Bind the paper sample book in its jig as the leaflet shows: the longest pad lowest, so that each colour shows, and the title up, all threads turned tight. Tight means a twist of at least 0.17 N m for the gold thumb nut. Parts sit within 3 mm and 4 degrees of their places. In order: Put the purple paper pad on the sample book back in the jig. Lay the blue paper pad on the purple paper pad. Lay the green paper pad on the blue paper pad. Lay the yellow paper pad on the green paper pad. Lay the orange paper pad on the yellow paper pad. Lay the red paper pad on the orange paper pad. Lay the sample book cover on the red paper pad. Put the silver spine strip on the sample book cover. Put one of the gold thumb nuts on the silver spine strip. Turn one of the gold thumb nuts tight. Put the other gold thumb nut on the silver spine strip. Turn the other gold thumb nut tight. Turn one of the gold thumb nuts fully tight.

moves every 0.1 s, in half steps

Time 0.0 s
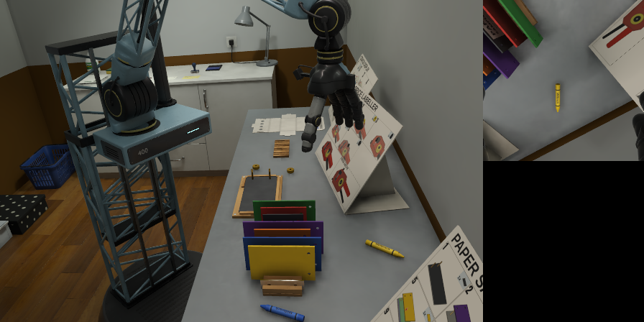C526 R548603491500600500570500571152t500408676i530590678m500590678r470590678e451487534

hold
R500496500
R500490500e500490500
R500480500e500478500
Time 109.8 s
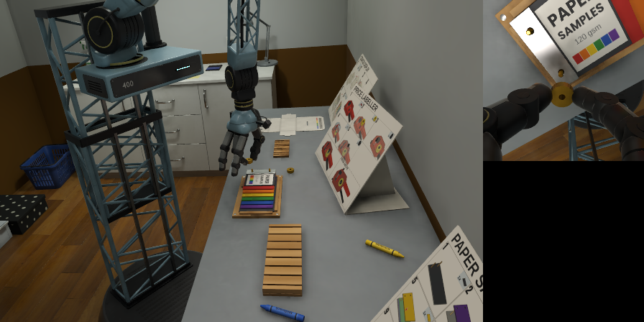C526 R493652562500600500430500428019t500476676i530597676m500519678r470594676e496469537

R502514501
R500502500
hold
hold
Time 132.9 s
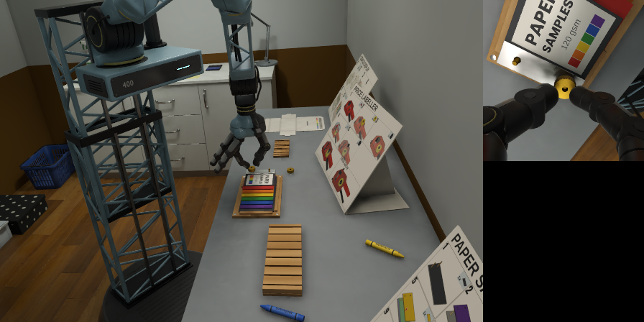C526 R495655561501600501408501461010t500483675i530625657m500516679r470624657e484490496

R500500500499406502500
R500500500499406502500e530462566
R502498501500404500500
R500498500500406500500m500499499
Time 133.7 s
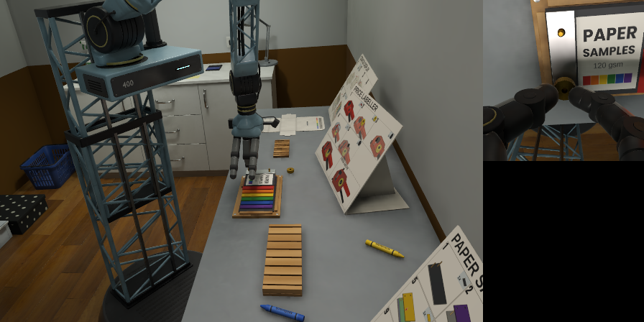C526 R495655561500600500476500403009t500483675i530625657m500515678r470624657e493478517

hold
hold
R499510502
R496520502500506500500
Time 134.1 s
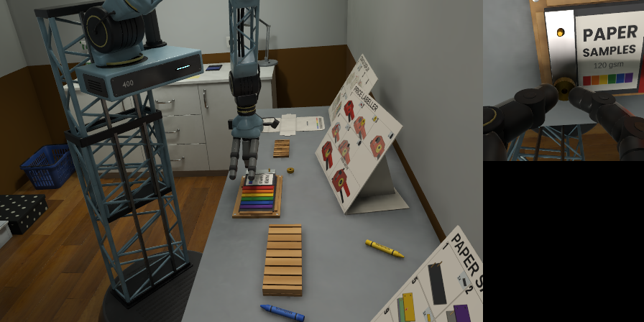C526 R495655561501600500475500403009t500483675i530625657m500515676r470624657e493479516

R497516500500542500500e491540450
R497514503502582501500m500501503e476552418
R497514503503598500500
R497514503503598500500m500503504
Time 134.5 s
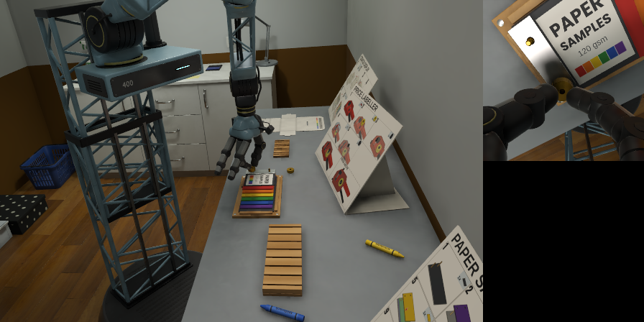C526 R495656560500600499426500433007t500482676i530625657m500513675r470624657e489486504

R499514504503596500500e467564422
R500514506501596498500m500505505e467566422
R500514503501594498500e467568429
R502514501501594498500t500500501m500507506e467566434
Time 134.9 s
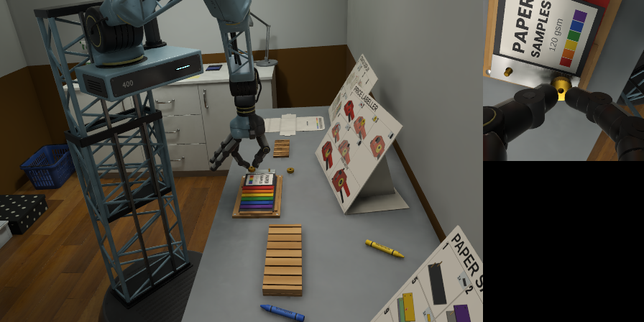C526 R494656561500600500400500497006t500482676i530625657m500511676r470624657e482496490

R503514503501594498500m500508506e467566440
R503514503501594498500m500510506e466568441
R503516500501592498500m500511506e466570447
R503516500500590497500m500512506e468568451
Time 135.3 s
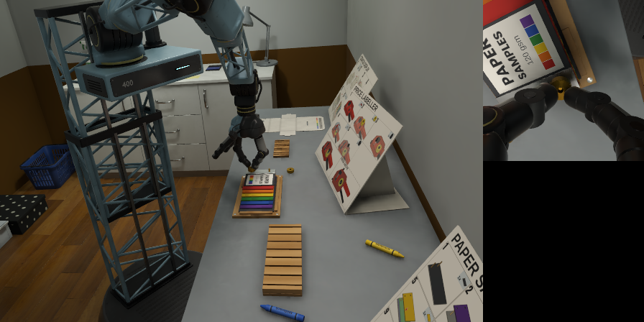C526 R495655561500600501421499562005t500482676i530625657m500511676r470624657e475507479

R501516498500590497500m500513507e467568456
R501516498500590497500m500514507e467568458
R501516498500590500500m500516507e471570467
R500516497500590500500t500500499m500517506e469568468
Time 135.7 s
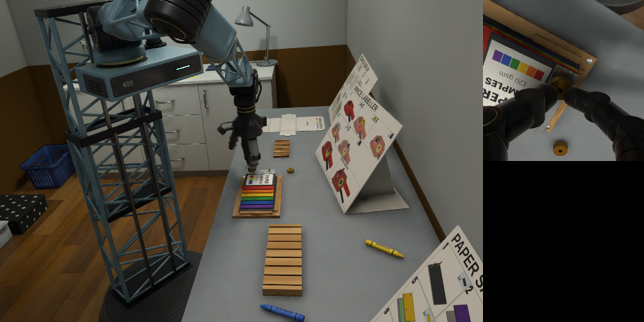C526 R495655561500600501477499597005t500482676i530625657m500510677r470624657e468518471

R498518499500590500500m500518506e471570472
R498518499500590500500m500519506e471572475
R498516499499590502500m500520507e470576477
R497516500499590502500e472576481
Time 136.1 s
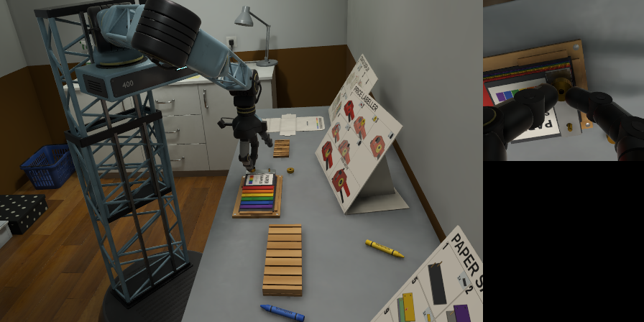C526 R495655561501600501543498590007t500482676i530625657m500512676r470624657e460530465

R497516500499590502500m500520508e476568485
R498516499499590502500m500521508e474570488
R500516500499588502500m500521508e474574491
R500518500499588502500m500521507e474572491
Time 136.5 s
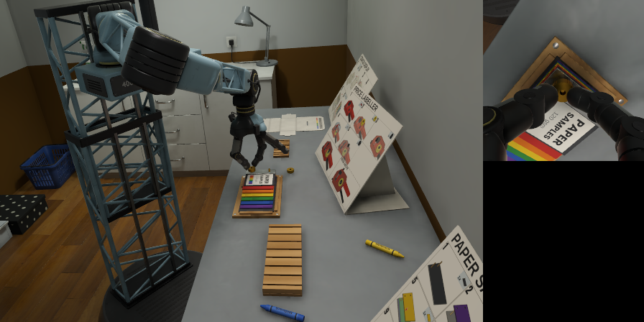C526 R495655561501600501590498544008t500482676i530625657m500514677r470624657e453543461

R500518500499590502500m500521507e472572492
R500518500500590503500m500522507e470574495
R500516500500578503500e474568499
R500506500500546503500m500521507
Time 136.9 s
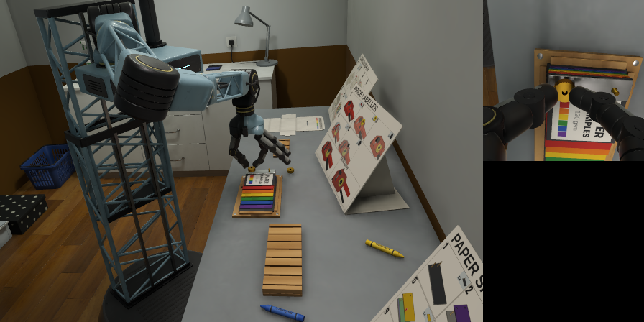C526 R495655561501600501599499486011t500482675i530625657m500516678r470624657e446556459

R502500501499504502500
R503502500499456502500m500515504e521466503
R500498500499424502500m500489496e529446504
R498498499500414500500m500483494
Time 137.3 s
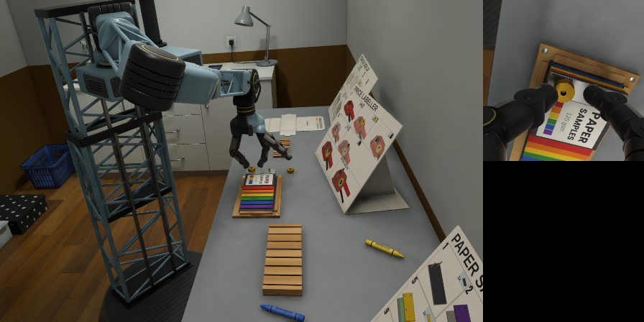C526 R495655561501600500597499523022t500482676i530625657m500527682r470624657e450551460

R498498499500412500500m500485495e528440508
R500498500500412500500
R500500500502412501500m500496499e529444515
R500500500502412501500e525450514
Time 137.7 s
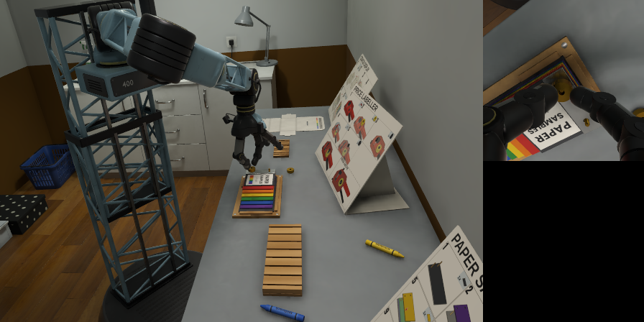C526 R495655561500600500562499579011t500482675i530625657m500516678r470624657e456538462

R500500497500412500500m500499500
R500498497500412500500e528444519
R500500500500414500500
R500500500500414500500e529450522
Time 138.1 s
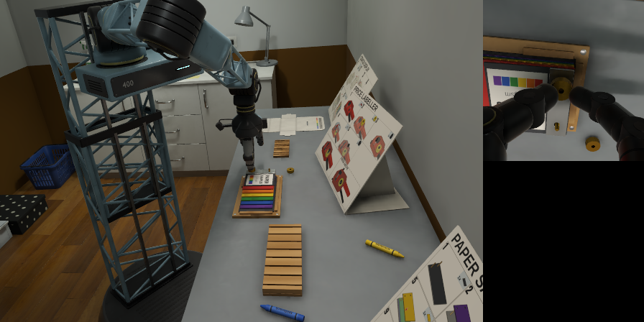C526 R495655561501600500500500600010t500482675i530625657m500516678r470624657e463526467

R500500500500412500500
R500500500500412500500e529452528
R500500500500412500500
R498498499500412500500e525452529
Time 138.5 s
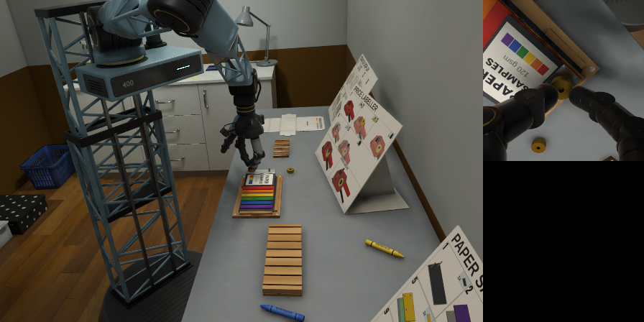C526 R495655561501600500437500578010t500482675i530625657m500516678r470624657e469515473

R500498500500414500500
R500500500500414500500e527454534
R501500498500412500500
R500500500502412501500e527454539
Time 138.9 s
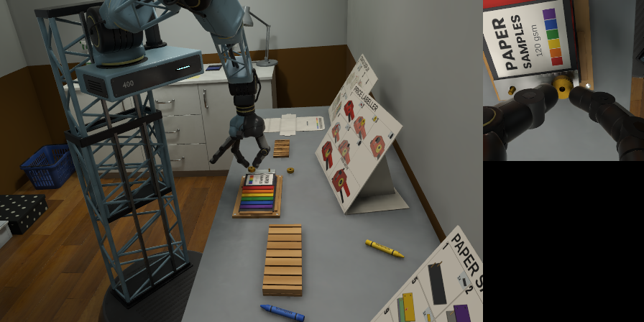C526 R495655561501600500403501522010t500482675i530625657m500516678r470624657e475504481

R500498500502412501500
R500498500500412500500e527458545
R500500500498410499500
R500500500500408500500e529458552
